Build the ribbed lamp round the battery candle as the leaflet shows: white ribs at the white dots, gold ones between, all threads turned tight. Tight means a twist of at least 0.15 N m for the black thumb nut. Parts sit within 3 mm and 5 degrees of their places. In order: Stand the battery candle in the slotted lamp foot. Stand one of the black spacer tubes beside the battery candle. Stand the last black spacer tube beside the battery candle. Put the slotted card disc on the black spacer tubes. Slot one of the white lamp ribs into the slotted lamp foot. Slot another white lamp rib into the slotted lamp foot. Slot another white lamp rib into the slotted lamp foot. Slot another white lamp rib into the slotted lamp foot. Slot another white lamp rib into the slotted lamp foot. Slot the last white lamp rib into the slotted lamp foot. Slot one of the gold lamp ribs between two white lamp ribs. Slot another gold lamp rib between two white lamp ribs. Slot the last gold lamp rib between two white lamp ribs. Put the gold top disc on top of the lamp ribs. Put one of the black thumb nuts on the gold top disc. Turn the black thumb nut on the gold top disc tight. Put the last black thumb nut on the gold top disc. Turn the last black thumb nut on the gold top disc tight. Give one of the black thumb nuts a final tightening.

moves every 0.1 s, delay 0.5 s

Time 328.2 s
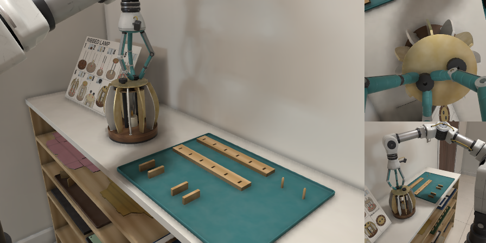C523 R460571509500600500402500517020t500483698i515506699m488511698e476490421

hold
Rt500513496i479494492m513483493
Rt500506498i489498497m506491497
Rt500499500i500500501m501500500
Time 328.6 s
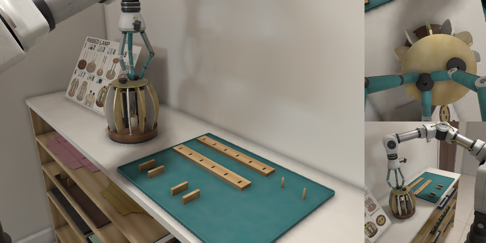C523 R460571509500600500401500517020t500483698i515506699m487510699e476490421

Ri501501500m499501500
Rt500499500i501501500m498501500
Rt500498500i501501499m498500500
Rt500497500i502502500m498500500
Rt500498500m498500500
R499499500t500501500i501501500
R499493500t500500501i502502500m497501500
R499484500t500499501i502502500m497500500
R498473500i501502500
R498464500t500498500
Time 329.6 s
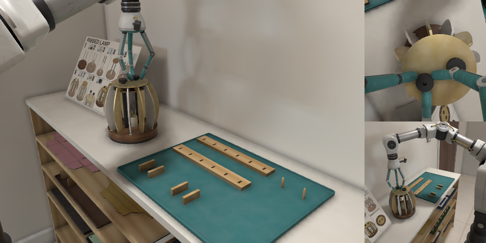C523 R460571509500600500402500517028t500479698i518508699m484511699e476490421

R498454500i500501500
R498446500
R498442500
R498442500
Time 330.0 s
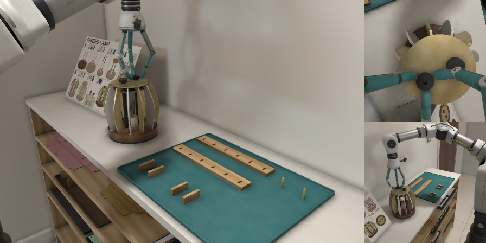C523 R460568509500600500402500517032t500478699i520510699m481512699e476488420

R497450500
R498461500m499500500
R498475500
R498487500
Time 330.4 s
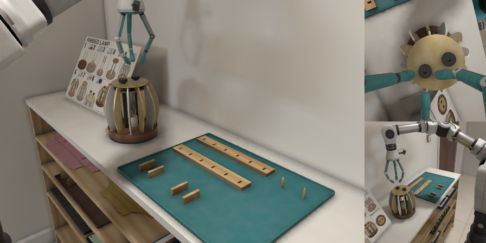C523 R460552509500600500402500517033t500476699i520511699m480512699e472482420

hold
hold
hold
hold
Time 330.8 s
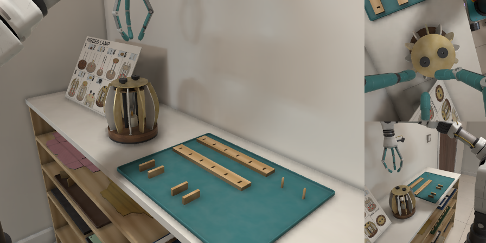C523 R460536509500600500402500517034t500476699i520511699m480512699e468477420

hold
hold
hold
hold
